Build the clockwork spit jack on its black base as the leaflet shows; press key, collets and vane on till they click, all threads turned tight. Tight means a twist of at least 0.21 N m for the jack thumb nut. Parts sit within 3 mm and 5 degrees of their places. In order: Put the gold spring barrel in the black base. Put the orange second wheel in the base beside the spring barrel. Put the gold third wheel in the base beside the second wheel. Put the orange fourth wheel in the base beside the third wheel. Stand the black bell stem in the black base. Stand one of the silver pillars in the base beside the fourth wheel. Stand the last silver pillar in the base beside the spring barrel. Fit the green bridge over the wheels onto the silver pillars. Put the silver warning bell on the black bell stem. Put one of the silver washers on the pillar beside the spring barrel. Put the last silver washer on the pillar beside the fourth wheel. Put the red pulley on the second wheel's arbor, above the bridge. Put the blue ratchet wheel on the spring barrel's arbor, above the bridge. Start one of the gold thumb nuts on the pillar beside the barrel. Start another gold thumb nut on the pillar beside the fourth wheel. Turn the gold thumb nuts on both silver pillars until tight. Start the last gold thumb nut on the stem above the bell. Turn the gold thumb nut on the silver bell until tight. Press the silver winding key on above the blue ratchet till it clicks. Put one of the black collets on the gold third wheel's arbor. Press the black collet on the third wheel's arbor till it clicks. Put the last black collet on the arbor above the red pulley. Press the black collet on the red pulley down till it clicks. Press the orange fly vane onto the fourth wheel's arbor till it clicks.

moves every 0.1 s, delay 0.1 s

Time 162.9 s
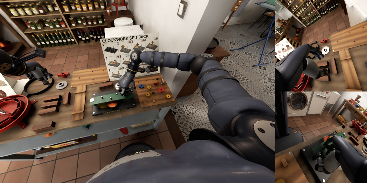C555 R491626334508599487426497433018t517524607i517570608m506544567r490542559l478541553e574568329 L392590330500600500554500416037t515479624i523427625m506427625r490459566l479461559e367552238

R504487501m500500504r500500504l500500503
R509475503m500500503r500500502l500500502
R522470507m500500502r500500502e519483498
R534473510e527483495
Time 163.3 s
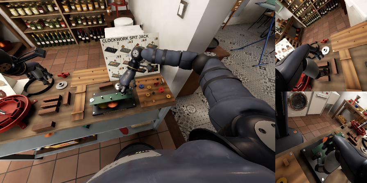C555 R493621335508599487426497433019t517523607i517570607m506543573r490541563l478540557e576565329 L392590330500600500554500416037t515479624i523427625m506427625r490459566l479461559e367552238

R531486509r500500501l501500501e523492494
R520500506499500500500r500499501e513498496
R508505503e505501498
R502502501r500499501l500500501
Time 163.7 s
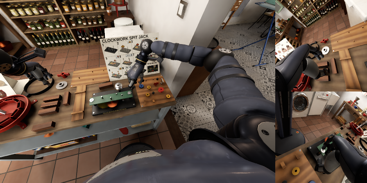C555 R504614338508599487426497433019t517523607i517570607m506544574r490541565l479539559e584561327 L392590330500600500554501416037t515479624i523427625m506427625r490459566l479461559e366552238

hold
hold
R500500500i500500501
Rt500498503i500504506m500500504
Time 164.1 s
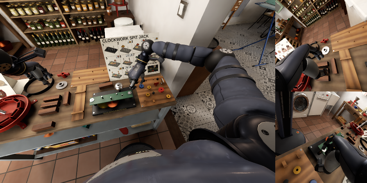C555 R505615339508599487426497433019t517523607i517570607m506544574r490540566l478539560e585561327 L392590330500600500554500416037t515479624i523427625m506427625r490459566l479461559e367552238

Rt501489513i500515515m499504522
Rt500476517i501527516m498527543
Rt499469512i504529509m500552545
Rt500476504i505517503m501556528
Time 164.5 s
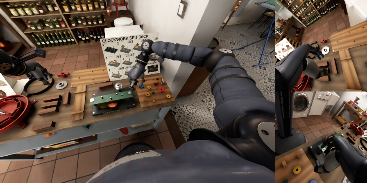C555 R505615339508599486426497433039t518513619i517586622m505547597r490540566l478539560e585561327 L392590330500600500554500416037t515479624i523427625m506427625r490459566l479461559e367552238

Rt498488499i506506500m502537508
Rt498495499i504503500m501518500
hold
hold
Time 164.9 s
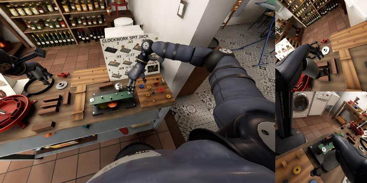C555 R505615339508599487426497433096t516490623i523602625m506603625r490540566l478539560e585561327 L392590330500600500554500416037t515479624i523427625m506427625r490459566l479461559e367552238

hold
hold
R507497502501501501500t500510502i500494501m500494500
R516495505t500517501i500487500m500488500
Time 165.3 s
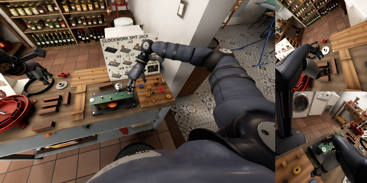C555 R505615339508599487426497433096t515488623i524605625m506606625r490540566l478539560e585561327 L392590330500600500554500416037t515479624i523427625m506427625r490459566l479461559e367552238

R529502508502503502500i500489500m500488500
R539512511503505503500t500511500i500494499m500488500
R545517513504506503500t500512500i500492499m500488500e535502481
R545518513504505503500t500508500i500488500m500488500e532502480
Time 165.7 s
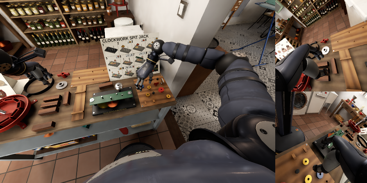C555 R519617343504599490422497437071t515506624i524592626m506591625r490540566l478539560e595562322 L392590330500600500554500416037t515479624i523427625m506427625r490459566l479461559e367552238

R545518513503505502500t500506500i500489500m500489500e529502480
R544518513503505502500t500504500i500495500m500495500e526502480
R542518513504506503500t501500500i500499500m501500500e524503480
R539518512504505503500t501505500i500498500m500499500r500500499l501500499e520502482
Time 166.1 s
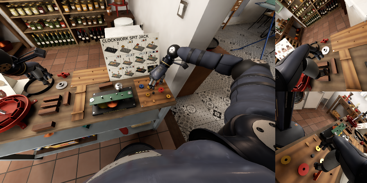C555 R538625348499600495418497443051t515514624i524580625m506580625r490540566l478539560e608563313 L392590330500600500554500416037t515479624i523427625m506427625r490459566l479461559e367552238

R527518508502503502500t500502500i500497500m500498500r501500500l501500500e511504489
R513517504t500505500m500497500r500500499e503504496
R504511501t500499500i500499500m500499500r500500501
Rt500499500
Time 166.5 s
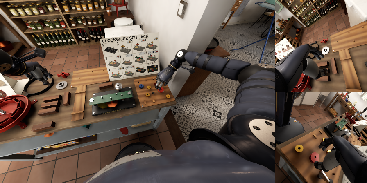C555 R548632351497600498416496446046t515517624i524578625m506578625r490540565l479539559e613564308 L392590330500600500554501416037t515479624i523427625m506427625r490459566l479461559e366552238

R500500500
hold
R500501500
R499506501
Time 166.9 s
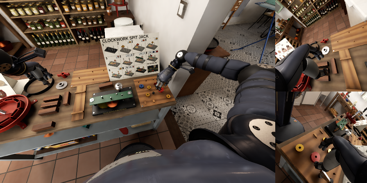C555 R548633351497600498416496446047t515516624i524578625m506578625r490540566l479539560e613565308 L392590330500600500554501416037t515479624i523427625m506427625r490459566l479461559e366552238

R499512501
R500515500
R500514500t500504500i500496500m500496500
R500510500t500505500i500495500m500495500
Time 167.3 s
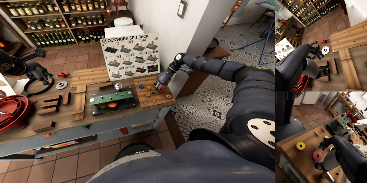C555 R548638352497600498416496446047t515516624i524578625m506578625r490540566l479539560e612566309 L392590330500600500554500416037t515479624i523427625m506427625r490459566l479461559e367552238

R500506500i500495500m500495500
R500503500t500504500i500495500m500495500
Rt500504500i500495500m500495500
Rt500499500i500495500m500495500
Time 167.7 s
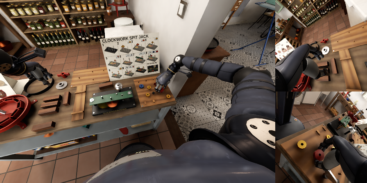C555 R548640352497600498416496446036t515520624i524571626m506572625r490540566l479539560e611568309 L392590330500600500554500416037t515479624i523427625m506427625r490459566l479461559e367552238

Rt500502500i500499500m500499500
Rt500509498i500497499m500497499r500500498l500500499
Rt501516497i499495499m500496498r500500497l500500497
R500498500t501517496i499493498m500494497
R500486500t501517496i499492498m500492497r500500497
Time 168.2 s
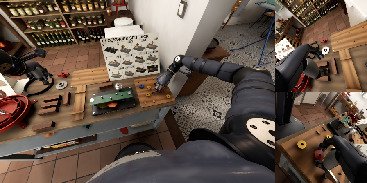C555 R548640352497600498416496446033t515522624i524570625m506570625r490540565l479539559e611568309 L392590330500600500554500416037t515479624i523427625m506427625r490459566l479461559e366552238

R499471500t501516497i499491498r500500497l501500498
R494458497l501501498
R485454494r500500497l501501498e504482500
R470465489500502499500r500500497l500500498
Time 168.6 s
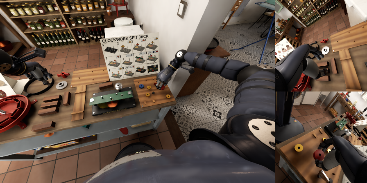C555 R547630351497600498416496446032t515522624i524569625m506570625r490540561l479540556e613564308 L392590330500600500554500416037t515479624i523427625m506427625r490459566l479461559e366552238

R456479484500503499500
R448488481500503500500t502516496r500501497l500500498
R447490481500504501500
R448490481500504501500e480498516
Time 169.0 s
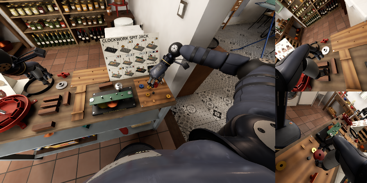C555 R530618345498600499414497449032t515522624i524569625m506570625r490540559l479540553e610561312 L392590330500600500554500416037t515479624i523427625m506427625r490459566l479461559e367552238

R449490481500503500500r499501499l500501499e476496518
R449490481500503500500e472497519
R448490481500503501500e471497518
R448489481500503501500r500502499l500501499
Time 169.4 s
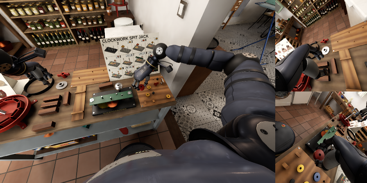C555 R507615338498600499411497454032t515522624i524569625m506570625r490541557l478541552e599560320 L392590330500600500554501416037t515479624i523427625m506427625r490459566l479461559e366552238

R448490481500503500500
R449490481500503500500
R449490481500504501500e460494514
R449494481500504501500e458493512
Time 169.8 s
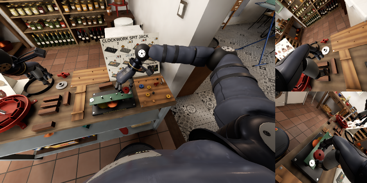C555 R485610330498600499409497458032t515522624i524569625m506570625r490543556l478542551e583559328 L392590330500600500554501416037t515479624i523427625m506427625r490459566l479461559e366552238

R453500482500503501500e458497509
R469510488
R486518495
R497515499
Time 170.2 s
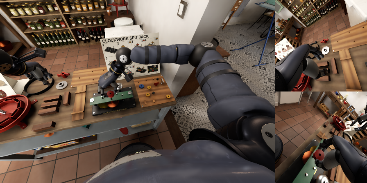C555 R466611323497600499408497461032t515522624i524569625m506570625r490543556l478542551e567558332 L392590330500600500554501416037t515479624i523427625m506427625r490459566l479461559e367552238

hold
hold
hold
R500501501499500499500
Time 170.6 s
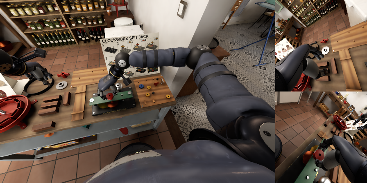C555 R464615323497600499408496461032t515522624i524569625m506570625r490543556l478542551e566561332 L392590330500600500554500416037t515479624i523427625m506427625r490459566l479461559e366552238

R501503502498500498500
R501504501
R500504500
R500504500
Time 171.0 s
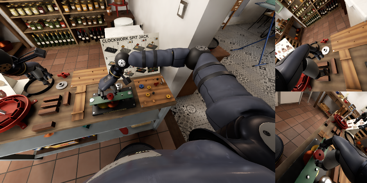C555 R465616323498600497408497462032t515522624i524569625m506570625r490543556l478542551e565561332 L392590330500600500554500416037t515479624i523427625m506427625r490459566l479461559e367552238

R500503500
R500502500
hold
hold
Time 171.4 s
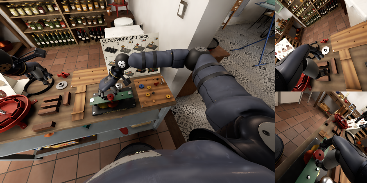C555 R465617323498600497408497462032t515522624i524569625m506570625r490543556l478542551e565562332 L392590330500600500554500416037t515479624i523427625m506427625r490459566l479461559e367552238

hold
R500507499
R500514499t502512498i499493499m500494499
R500513500t501504500i500498500m500498500
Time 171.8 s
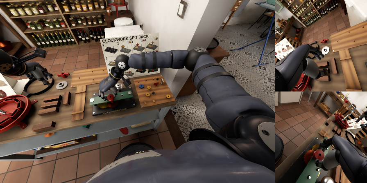C555 R465620323498600497408497462032t515522624i524569625m506570625r490543556l478542551e565563332 L392590330500600500554501416037t515479624i523427625m506427625r490459566l479461559e367552238

R500506500t500499500i500501500m500501500
Rt499498500i500502500m500502500
Rt500497500i500504500m500504500
R501499500t500496500i500504500m500504500
